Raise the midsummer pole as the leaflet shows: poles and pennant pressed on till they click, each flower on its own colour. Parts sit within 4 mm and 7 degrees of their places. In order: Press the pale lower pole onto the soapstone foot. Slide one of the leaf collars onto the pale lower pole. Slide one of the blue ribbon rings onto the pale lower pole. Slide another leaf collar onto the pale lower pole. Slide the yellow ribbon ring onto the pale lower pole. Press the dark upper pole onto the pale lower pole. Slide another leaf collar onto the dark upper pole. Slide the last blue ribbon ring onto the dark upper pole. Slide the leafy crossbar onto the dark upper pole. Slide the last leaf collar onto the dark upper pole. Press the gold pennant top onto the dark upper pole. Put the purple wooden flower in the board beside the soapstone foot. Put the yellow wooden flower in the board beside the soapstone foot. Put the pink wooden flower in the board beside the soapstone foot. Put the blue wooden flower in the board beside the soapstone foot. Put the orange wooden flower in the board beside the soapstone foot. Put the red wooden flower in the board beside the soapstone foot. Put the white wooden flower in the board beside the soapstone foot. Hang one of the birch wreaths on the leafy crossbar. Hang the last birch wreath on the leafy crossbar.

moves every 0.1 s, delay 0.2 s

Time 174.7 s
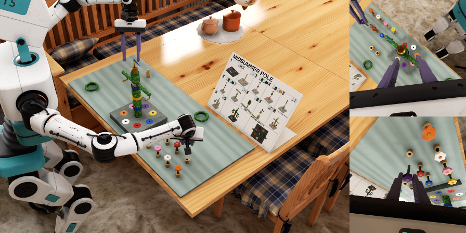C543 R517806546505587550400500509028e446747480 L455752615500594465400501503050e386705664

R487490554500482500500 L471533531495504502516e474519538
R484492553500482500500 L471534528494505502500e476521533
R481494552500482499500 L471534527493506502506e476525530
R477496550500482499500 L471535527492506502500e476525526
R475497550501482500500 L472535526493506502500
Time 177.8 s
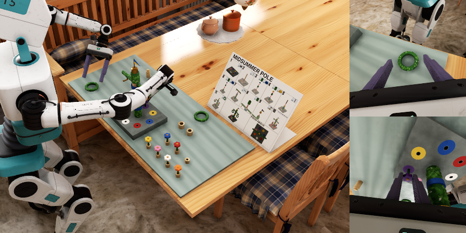C543 R466818621460587530441501419028e451753538 L395821670475571434407500535090e343746704

R500500499500499500520
hold
hold
hold
hold
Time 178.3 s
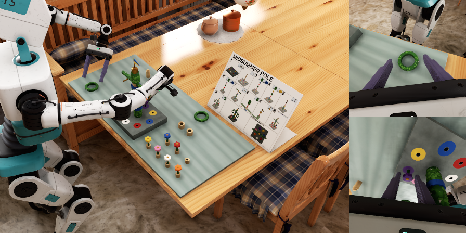C543 R466818621460587530442501419048e451753539 L395821670475571434407500535090e343746704

hold
R507497497
R515493493
R525488485500501501500
R531486476501502502500
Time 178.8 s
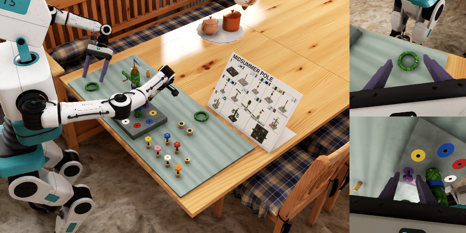C543 R468817620460587530442501419048e451753539 L395821670475571434407500535090e343746704

R531487466503503503500
R526489460504505504500e508497474
R519492454505506506500e509499461
R513493451506506506500
R507494450506506506500
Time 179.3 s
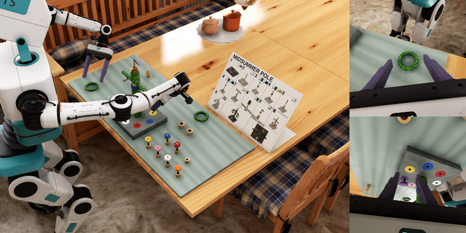C543 R483811604457583537437502423048e453751535 L395821670475571434406500535090e343746704

R503494450506506507500
R499495449505506507500
R495496449505506507500
R491498450506506507500e486506448
R489501452506506506500e485504452
